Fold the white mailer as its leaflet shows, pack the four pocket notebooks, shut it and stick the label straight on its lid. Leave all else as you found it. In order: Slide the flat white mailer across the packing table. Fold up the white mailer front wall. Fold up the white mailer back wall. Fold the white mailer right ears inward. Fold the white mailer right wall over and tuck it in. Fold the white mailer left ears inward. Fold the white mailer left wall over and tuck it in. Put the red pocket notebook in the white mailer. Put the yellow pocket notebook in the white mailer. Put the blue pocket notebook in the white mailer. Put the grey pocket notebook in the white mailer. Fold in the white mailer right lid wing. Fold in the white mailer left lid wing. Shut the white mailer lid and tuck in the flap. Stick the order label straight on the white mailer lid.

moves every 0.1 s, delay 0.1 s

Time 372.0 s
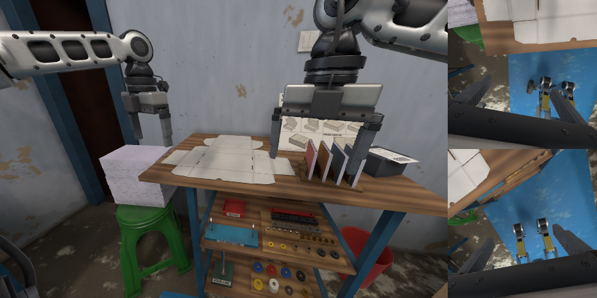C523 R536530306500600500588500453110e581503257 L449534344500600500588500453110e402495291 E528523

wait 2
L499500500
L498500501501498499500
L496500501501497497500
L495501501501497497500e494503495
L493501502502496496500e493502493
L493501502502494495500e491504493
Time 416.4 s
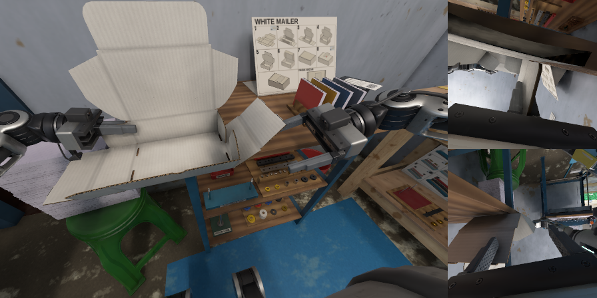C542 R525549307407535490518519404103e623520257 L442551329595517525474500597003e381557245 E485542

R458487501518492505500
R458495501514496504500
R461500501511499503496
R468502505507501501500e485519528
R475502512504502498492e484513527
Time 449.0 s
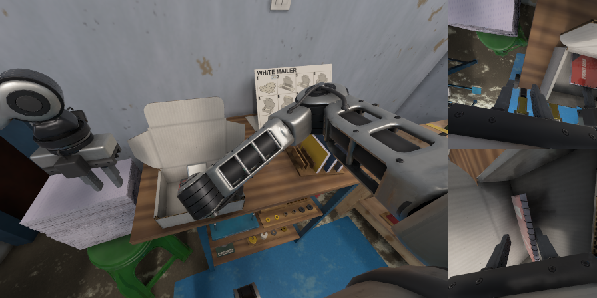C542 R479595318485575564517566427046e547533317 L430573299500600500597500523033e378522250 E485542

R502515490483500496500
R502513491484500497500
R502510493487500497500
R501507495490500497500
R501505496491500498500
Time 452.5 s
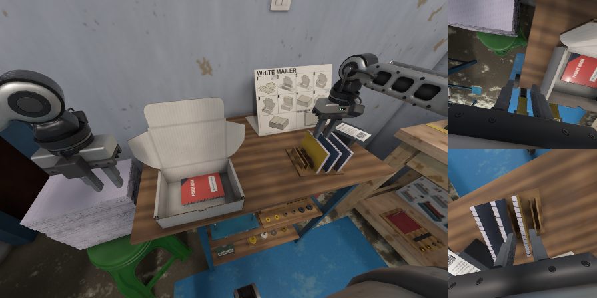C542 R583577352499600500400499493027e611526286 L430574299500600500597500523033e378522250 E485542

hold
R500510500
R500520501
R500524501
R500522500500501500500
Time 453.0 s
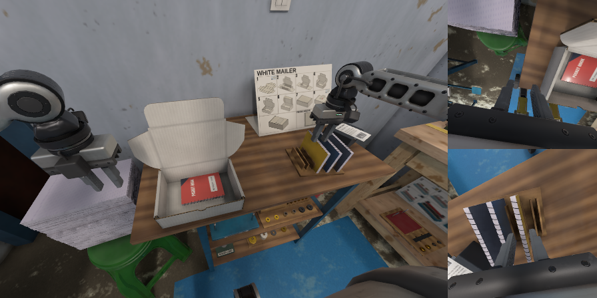C542 R583583353500600500400500493027e612528286 L430574299500600500597500523033e378522250 E485542

R500514500
hold
R499500500
R499500500500499500495
R500500500
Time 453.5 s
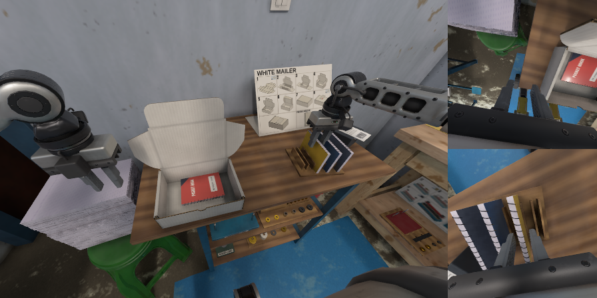C542 R583588353500600500400500494027e611529286 L430574299500600500597500523033e378522250 E485542

R500500500500500500500
hold
hold
R500500500500500500478
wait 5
R500484500
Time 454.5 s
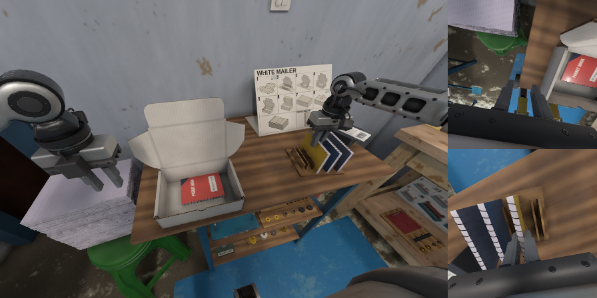C542 R583588353500600500400500494010e611529286 L430574299500600500597500523033e378522250 E485542

R499468499
R492460497501496499500
R482461493502491498500
R471468487504486497500
R464476481505481496500
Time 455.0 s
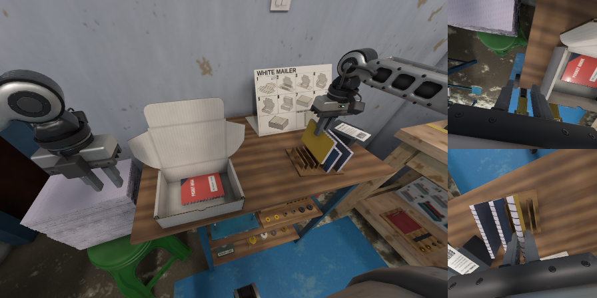C542 R579572351501600502401502487010e611526286 L430574299500600500597500523033e378522250 E485542

R461484477505477496500
R459491474506476496500e499493500
R458496472506475496500
R458498471506475495500
R456500473506475495500
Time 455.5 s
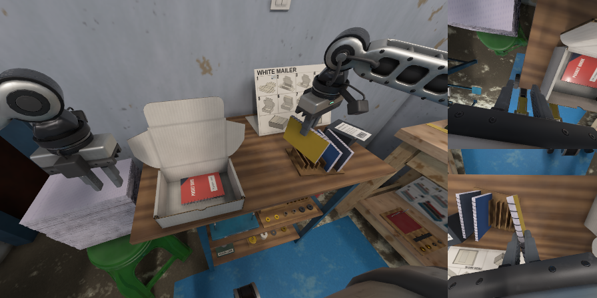C542 R558564338506599515415513448010e611522287 L430573299500600500597500523033e378521250 E485542

R455501475506475496500
R454501477506475496500
R453501479506476496500
R451502483505477496500
R450502485505478496500
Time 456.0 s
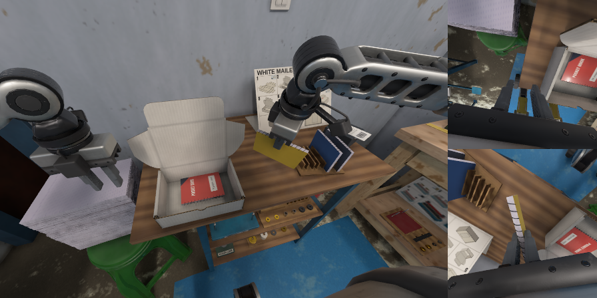C542 R533564325505595530450528418010e601520297 L430573299500600500597500523033e378521250 E485542

R449502488505479496500e456490528
R448502490505479496500e453490525
R448503492506480497500e452494521
R448504493506481497500e451496517
R449504494506481497500
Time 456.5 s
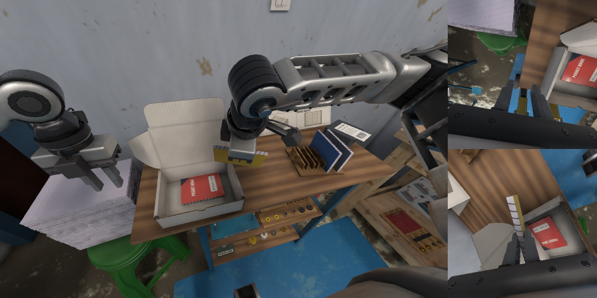C542 R505566319498591540488540409010e576516312 L430574299500600500597500523033e378522250 E485542

R452507495506481497500
R459515496508484498500
R468524499511489500500
R482531502514494502500
R495534503515498503500
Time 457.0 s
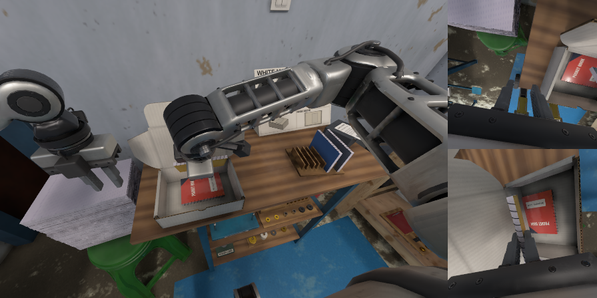C542 R481573316489585552518553417010e553518317 L430573299500600500597500523033e378522250 E485542

R501533501515500504500
R501530500514500504500
R500524499511500503500
R501517500509500502500
R501509500505500501500
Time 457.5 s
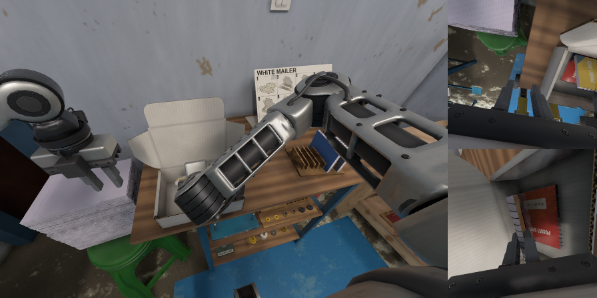C542 R479590317483568572516574434010e544529317 L430573299500600500597500523033e378522250 E485542

R500503500501500500514
R500498503
R499497505497500500531
R500502502492500498500
R501507497487500496536
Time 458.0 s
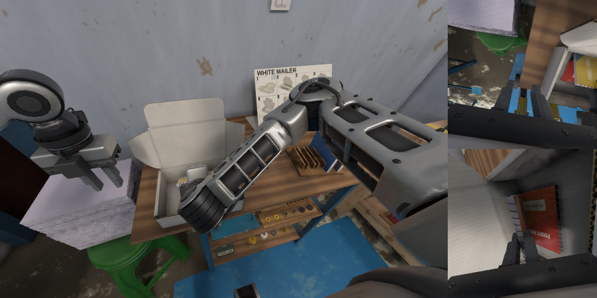C542 R479592318482566573515575436010e544530317 L430573299500600500597500523033e378522250 E485542

R502511494484500496500
R502513492483500496500
R502513491483500496500
R502512491484500497500e507502500
R502510493485500497500e506500500
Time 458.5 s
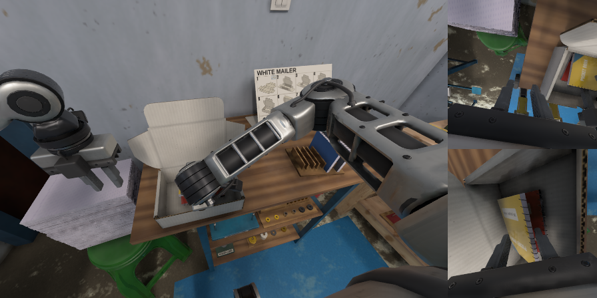C542 R480597315488585551520553417046e549531317 L430573299500600500597500523033e378522250 E485542

R501508495487500497500
R501505496489500497500
R501503496491500498500
R501502497495500499500
hold
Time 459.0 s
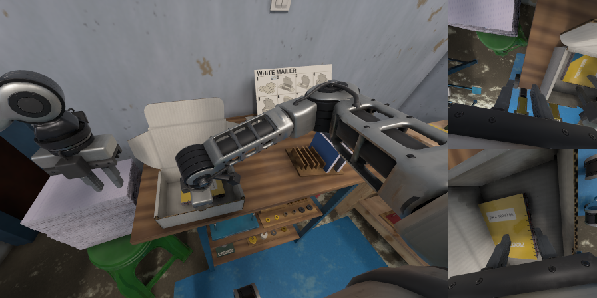C542 R480601312493595530522531407046e551532317 L430574299500600500597500523033e378522250 E485542

R500500500
hold
R500497499
R502482493
R506466488500500500490
R513457488499502500500
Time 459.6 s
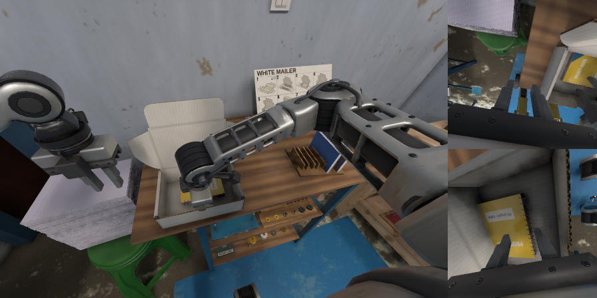C542 R481598310493596529522530407046e551530317 L430574299500600500597500523033e378522250 E485542

R522458492499505500488
R534468501498510501500
R545479510497515501500
R551487514497518501500
R551491516497519502500e555495481
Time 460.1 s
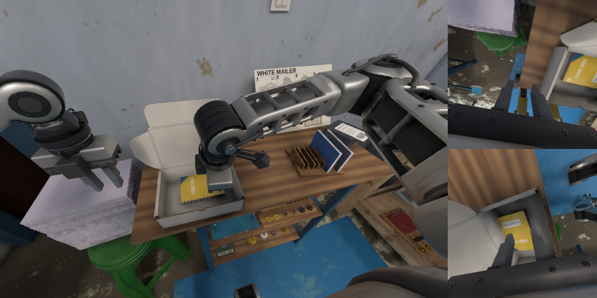C542 R496580309495596527508527404032e567521315 L430574299500600500597500523033e378522250 E485542

R551494517497519502500
R551495518497520502496
R552495519497521502500
R552495520497521502500
R552496522496522502500
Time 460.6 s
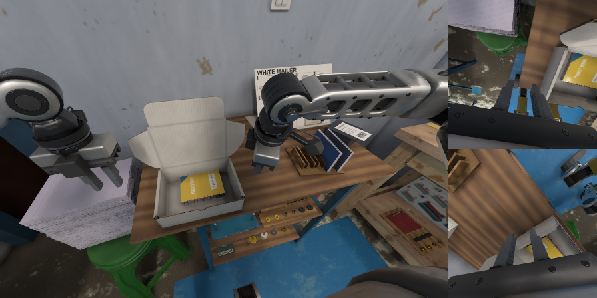C542 R524575318500598522471521407028e596521301 L430573299500600500597500523033e378521250 E485542

R552496523496524502500
R552496525496525502500
R552496526496525502500e518500476
R552497527496526502500
R552496529496527503500
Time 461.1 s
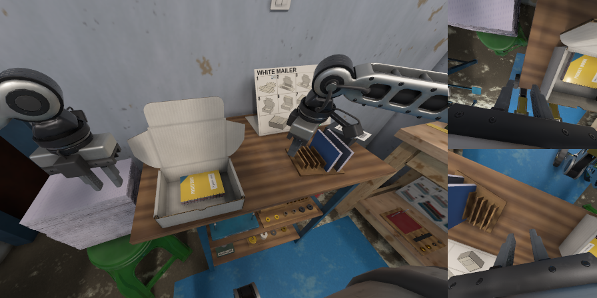C542 R556573332504599512428511432028e613524283 L430573299500600500597500523033e378522250 E485542

R552497530496528503500
R551497530496528503500
R549498528496527502500
R546501527496525502500
R536510521498520501500
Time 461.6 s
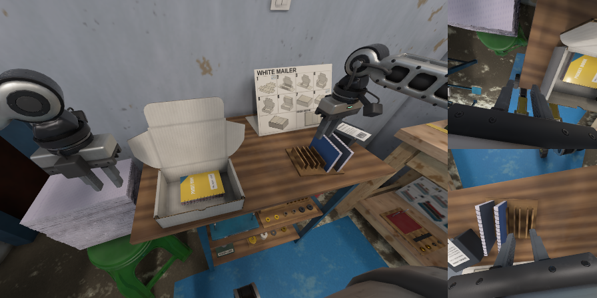C542 R582571347501600503404502472028e614525281 L430573299500600500597500523033e378522250 E485542

R524519515499513500500
R511515508499506500500
R502505503500502500500
hold
hold
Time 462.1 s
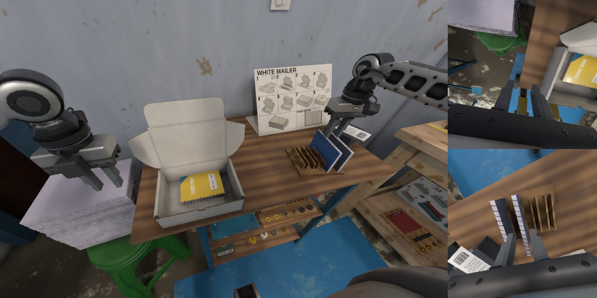C542 R593577353500600500400500494028e613526284 L430573299500600500597500523033e378522250 E485542

R500510500
R500520500
R500524501
R500522501
R500514500
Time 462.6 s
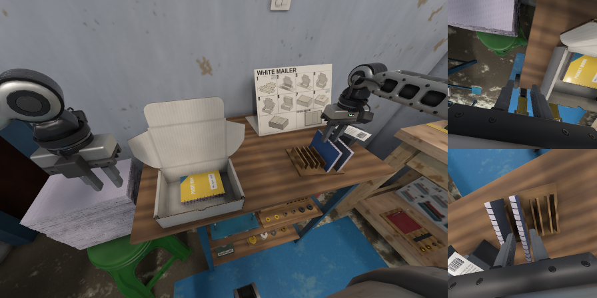C542 R593584353500600500400500494028e613527284 L430573299500600500597500523033e378522250 E485542

hold
hold
R500500500500500500494
hold
hold
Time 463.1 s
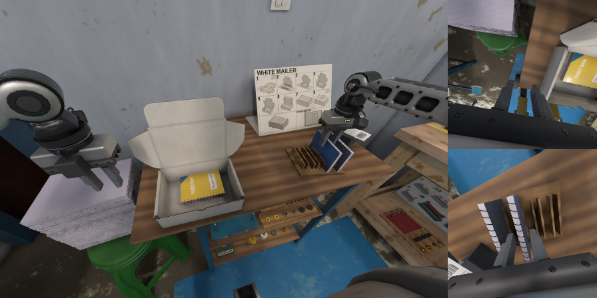C542 R593587353500600500400500494022e613528284 L430573299500600500597500523033e378522250 E485542

hold
R500500500500500500478
hold
hold
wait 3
R500483500
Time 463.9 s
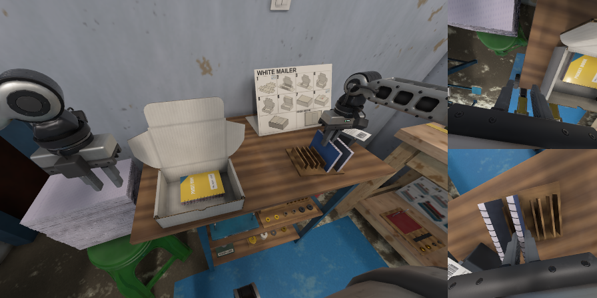C542 R593587353500600500400500494010e613528284 L430573299500600500597500523033e378522250 E485542

R498466500
R490459497501496499500e500489498
R479461492503490498500e501489498
R468469486504485497500e502492496
R460477481505481496500
